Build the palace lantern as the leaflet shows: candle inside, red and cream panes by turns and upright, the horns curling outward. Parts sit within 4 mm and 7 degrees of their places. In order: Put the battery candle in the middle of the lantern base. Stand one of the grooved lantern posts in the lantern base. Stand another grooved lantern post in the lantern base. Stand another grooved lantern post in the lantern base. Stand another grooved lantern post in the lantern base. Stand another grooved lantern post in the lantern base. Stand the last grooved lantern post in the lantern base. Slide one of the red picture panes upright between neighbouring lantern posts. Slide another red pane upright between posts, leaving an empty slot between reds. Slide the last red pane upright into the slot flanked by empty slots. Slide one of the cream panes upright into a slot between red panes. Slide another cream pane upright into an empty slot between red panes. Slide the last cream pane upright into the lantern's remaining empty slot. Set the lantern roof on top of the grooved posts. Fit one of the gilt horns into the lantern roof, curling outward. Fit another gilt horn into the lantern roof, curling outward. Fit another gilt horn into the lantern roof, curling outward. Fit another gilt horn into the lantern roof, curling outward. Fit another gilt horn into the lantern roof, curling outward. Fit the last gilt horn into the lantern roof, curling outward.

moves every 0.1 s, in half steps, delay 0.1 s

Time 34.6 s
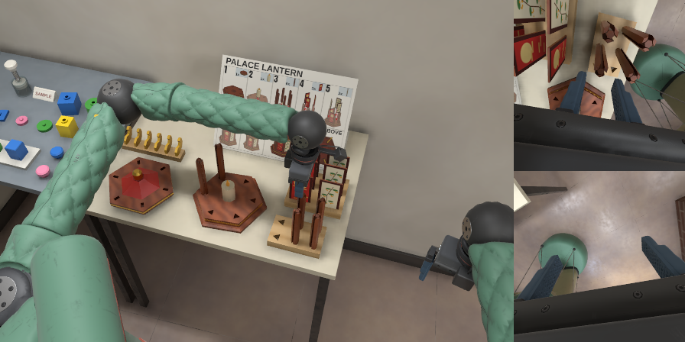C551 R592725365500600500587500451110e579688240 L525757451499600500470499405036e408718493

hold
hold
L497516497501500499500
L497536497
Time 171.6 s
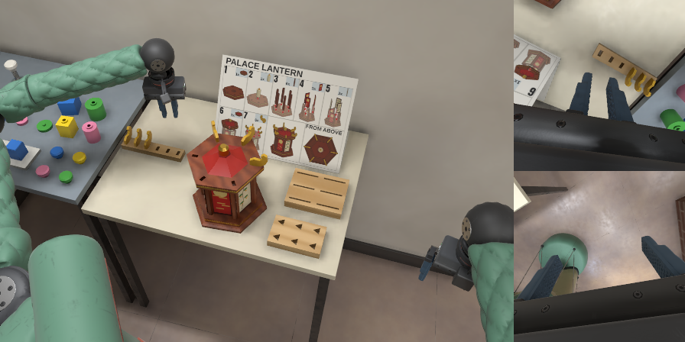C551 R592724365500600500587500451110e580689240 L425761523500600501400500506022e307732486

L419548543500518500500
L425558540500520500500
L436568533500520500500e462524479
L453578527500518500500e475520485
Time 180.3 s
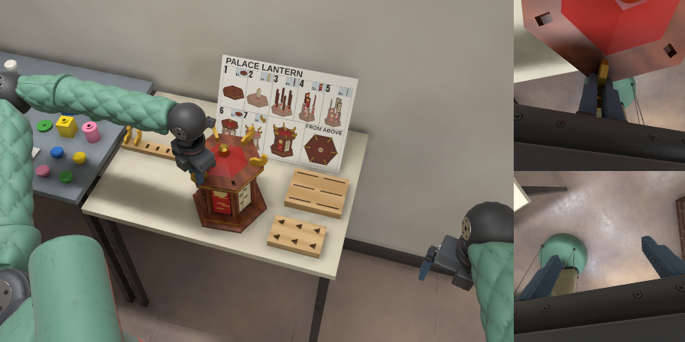C551 R592724365500600500587500451110e580689240 L457756458500600500575500434008e337712494

L497500500500500500514
hold
hold
hold
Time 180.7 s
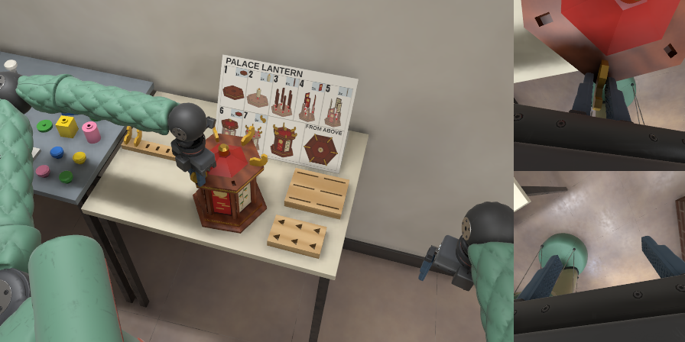C551 R592725365500600500587500451110e580689240 L457757458500600500575500434022e337712494

L499494499
L499484499
L497468500
L494440503501496499500e501472493
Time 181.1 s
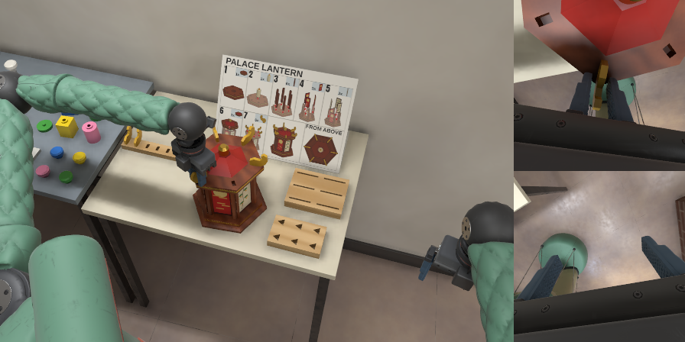C551 R592725365500600500587500451110e580689240 L458755458500600500575500434022e337711494

L488424510501492499500e494466489
L467444538500488500500e467486488
L444484569499484501500e440516488
L432520585500484500500e429534486
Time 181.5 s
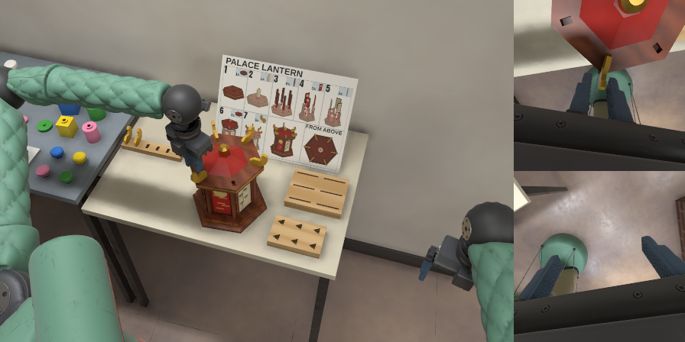C551 R592725365500600500587500451110e580689241 L453743463500600500579500439022e329708490

L432536585500488500500
L436544577500490500500
L439548577500490500500
L441548576501490501500
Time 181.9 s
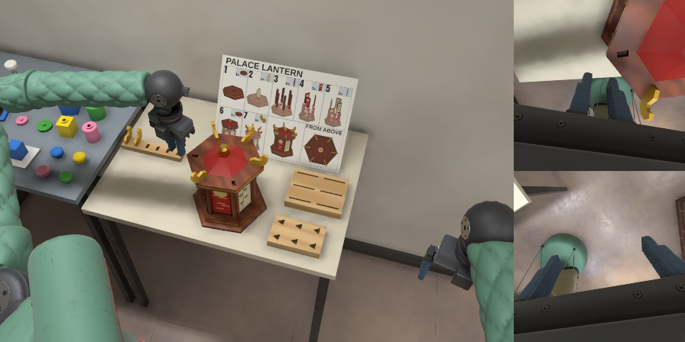C551 R592724365500600500587500451110e580689240 L440751481500600500584499446022e313717487

L439548577501490501500e448534482
L436550577501490499500e450528478
L436550577501488499500
L438548579501488501500
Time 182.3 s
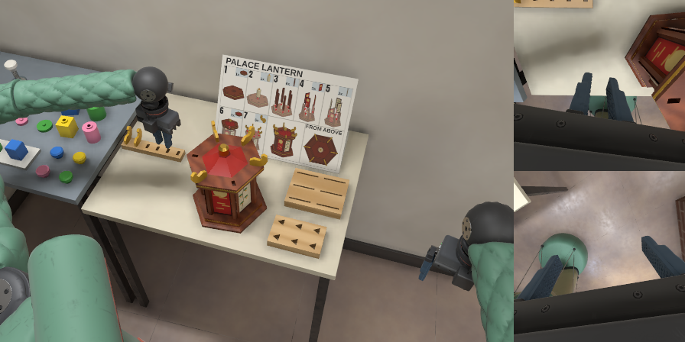C551 R592725365500600500587500451110e580689240 L427762498501600500588499453022e301724482

L441548576501488501500
L441550576500490500500
L439548577501490499500
L439548577501488499500e475518485
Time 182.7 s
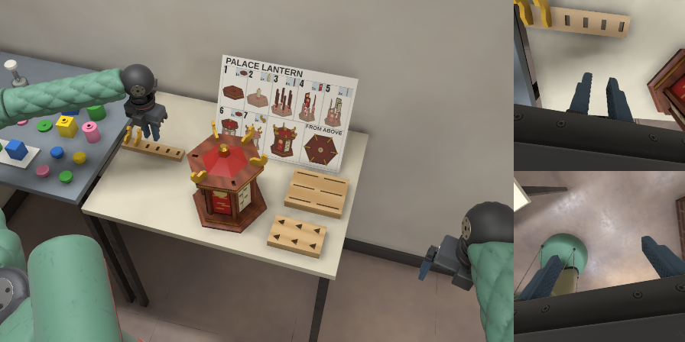C551 R592725365500600500587500451110e580689240 L413775517500600500592500461022e293731478

L438548576501488501500
L442544571501490501500
L449540564500490500500
L464530548
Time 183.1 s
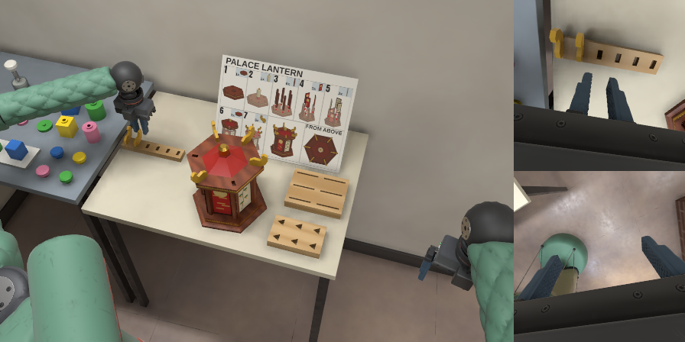C551 R592724365500600500587500451110e580689240 L402784531500600500595500468022e289734475

L476518529503496500500
L488506513
hold
L499496499500500500500
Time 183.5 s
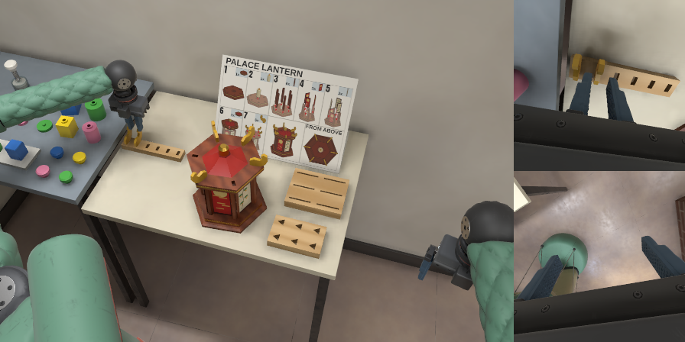C551 R592724365500600500587500451110e580689240 L398788537500600500596500471022e288736474

hold
L499500499
L500510497
L500524497
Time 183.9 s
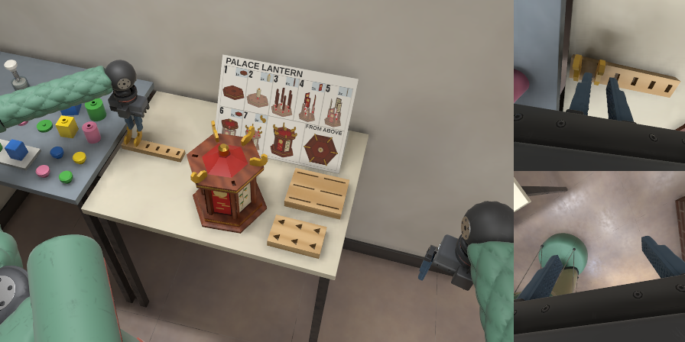C551 R592724365500600500587500451110e580689240 L398789537500600500596500471022e288736474

L500542497e512504508
L500556497
L499548499500500500500
L499532499
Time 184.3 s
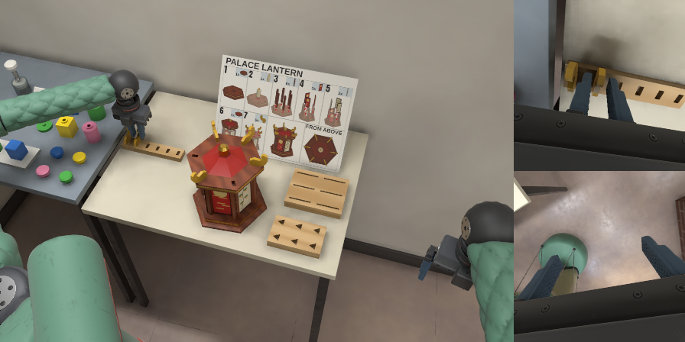C551 R592724365500600500587500451110e580689240 L398799536500600500596500471022e288738475

L500512500
hold
hold
L499498499500500500478
hold
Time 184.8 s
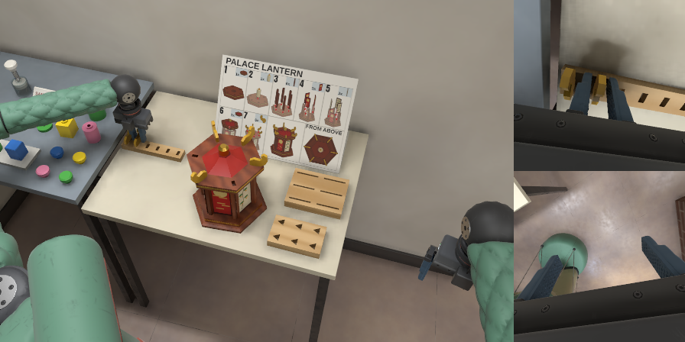C551 R592724365500600500587500451110e580689240 L398801537500600500596500471022e288738475

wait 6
L500496497
hold
hold
L501482499
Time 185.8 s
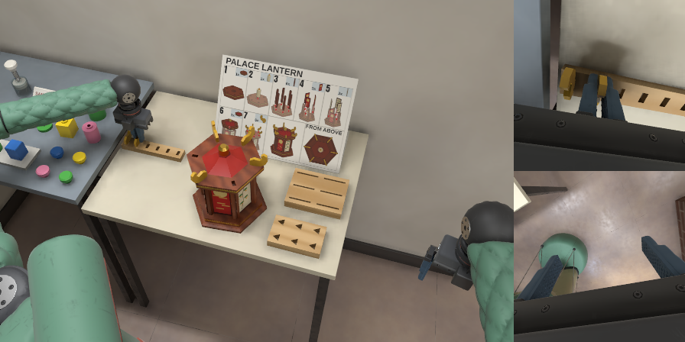C551 R592724365500600500587500451110e580689240 L398801536500600500596500471008e288738475

L501464499500502500500
L501436496500516500500
L505412491499532499500
L512396484499546499500e516472509
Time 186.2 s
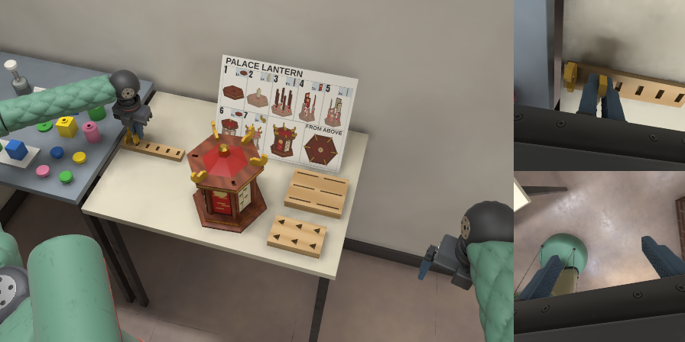C551 R592724365500600500587500451110e580689240 L398792536500600500593500463008e288736475

L523394475500556500500e523464513
L537396463500560500500
L548410452500560500500
L559422440500560500500
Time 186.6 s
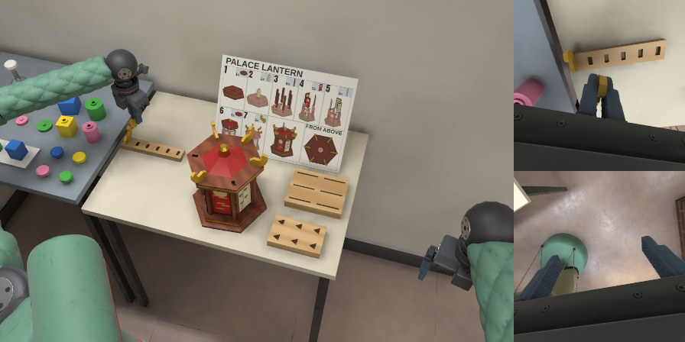C551 R592724365500600500587500451110e580689240 L404771530500600500571500429008e292729477

L564434431500558500500
L570448428500552500500e551474528
L572456425500550500500e553472528
L576464421499550501500e563474532
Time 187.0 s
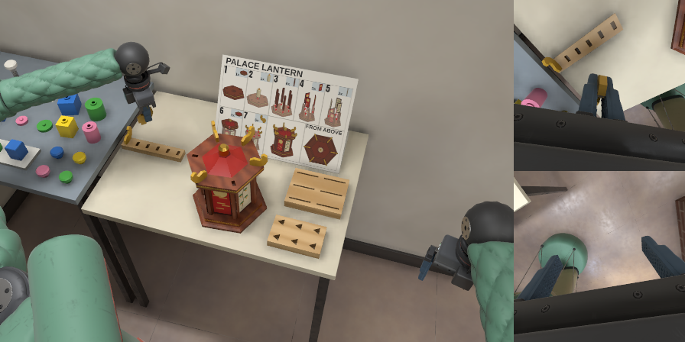C551 R592724365500600500587500451110e580689240 L419758516500600500537500407008e301724482

L578464419497550500500e566476532
L576466424499548499500
L575466422499548499500
L576466421500550500500
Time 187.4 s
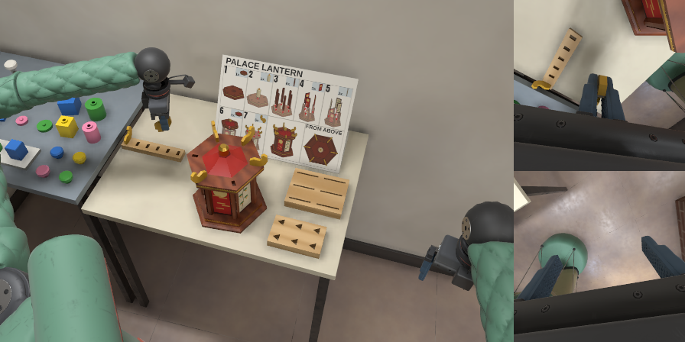C551 R592725365500600500587500451110e580689240 L436751499500600500500500400008e314719488

L575468422499548499500e579476527
L574468424499548499500e580470523
L572466422499548499500
L575466422500546500500
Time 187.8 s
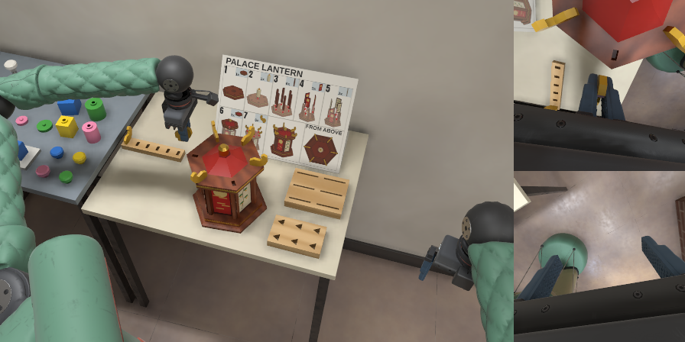C551 R592725365500600500587500451110e580689240 L452744483499600500464500407008e332712492

L574468424500544500500
L576472421499546499500e601480515
L575480422499548499500e599480510
L574498424499556499500
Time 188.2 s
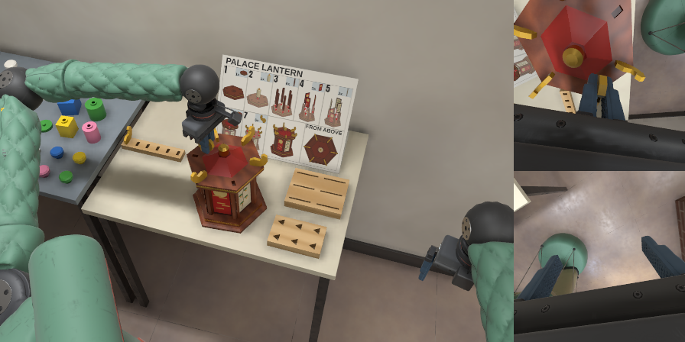C551 R592725365500600500587500451110e579689240 L471738464499600500432499427008e352707495

L565516430500562500500
L548540449500564500500
L523552472500554497500
L507550490500534497500e516538509
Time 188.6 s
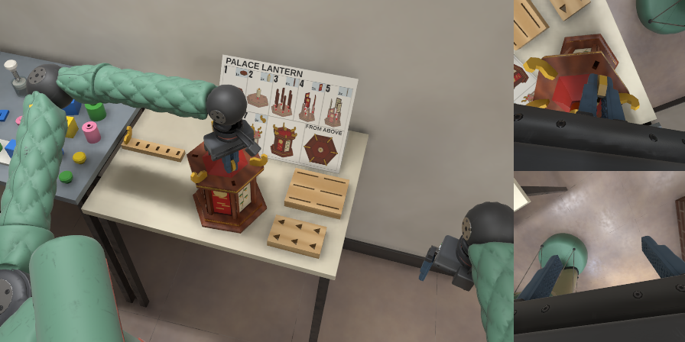C551 R592725365500600500587500451110e579689241 L482745453499600500407499463008e366713498

L497536497e507520504
L497516497
hold
hold
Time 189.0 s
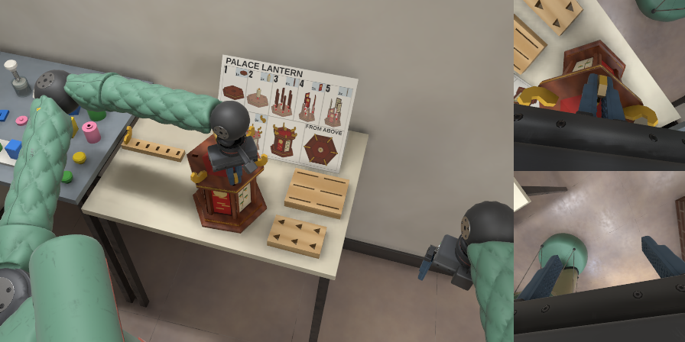C551 R592724365500600500587500451110e579689240 L482750453500600500405500468008e367715498

hold
hold
hold
L494498500
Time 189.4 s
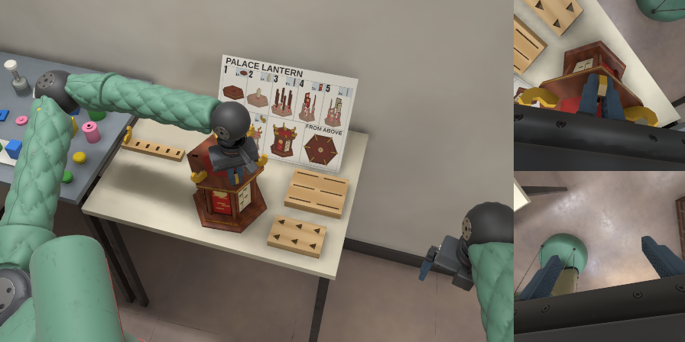C551 R592725365500600500587500451110e579689240 L482750453500600500405500468008e367715498

hold
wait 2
L497498500
L497502500
L496504499497500500500
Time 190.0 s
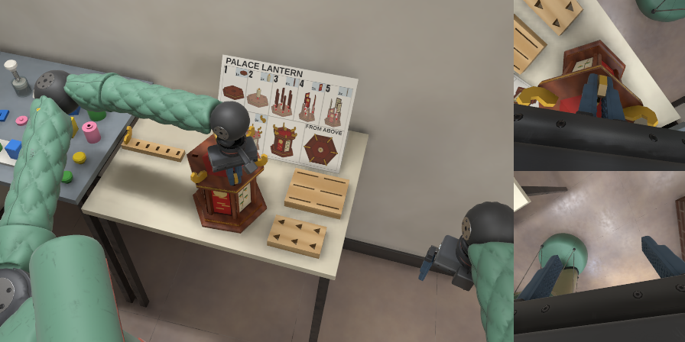C551 R592725365500600500587500451110e579689240 L482751453500600500405500468008e366715498

L496504499
L497504500
L497506500
L499508499
